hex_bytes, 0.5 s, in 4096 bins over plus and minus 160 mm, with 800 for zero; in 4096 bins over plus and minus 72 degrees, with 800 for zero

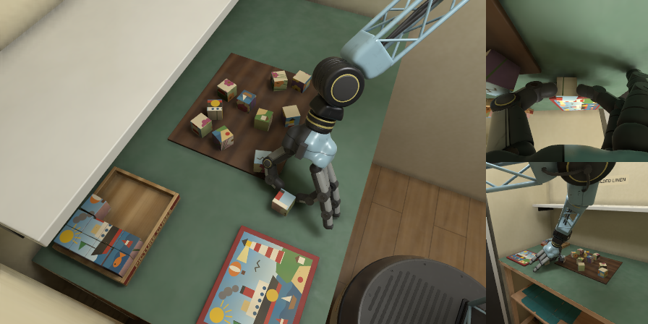R 115 712 366, -27 85 -46, 83 -4 -56, 32, tips 0 -29 158, 30 110 168, 0 27 160, -30 110 168. Camera 738, 1 84 54, 100 -1 0

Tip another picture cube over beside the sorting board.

77380C72B7FE84B804BED8007B680B80084C7CE80084880280084F7D4
